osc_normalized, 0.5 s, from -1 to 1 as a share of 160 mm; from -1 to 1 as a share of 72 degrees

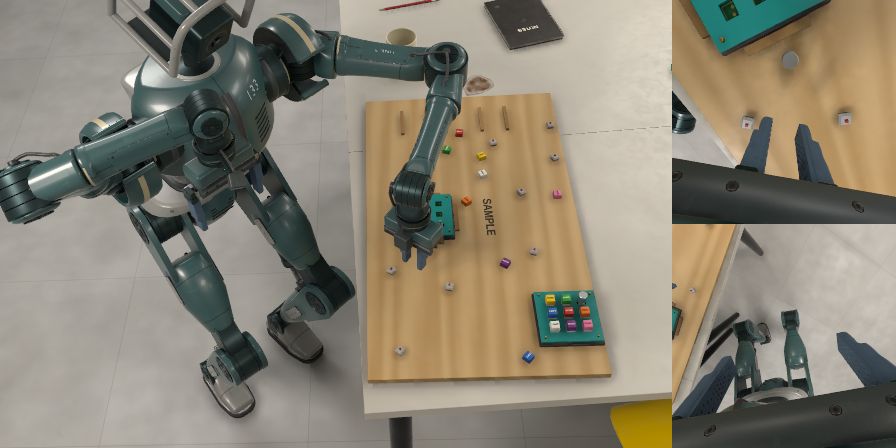R 322 -144 374, 0 0 -100, 0 -100 0, 110. L 459 160 69, 0 0 -100, 98 18 0, 26. Base. Camera 1239 -591 1450, -53 38 -76, 66 75 -8

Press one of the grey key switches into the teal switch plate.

[0.000, 0.000, 0.000, 0.000, 0.000, 0.000, -1.00, -0.175, -0.118, -0.085, 0.001, -0.003, -0.003, 0.52, 0.000, 0.000, 0.000]
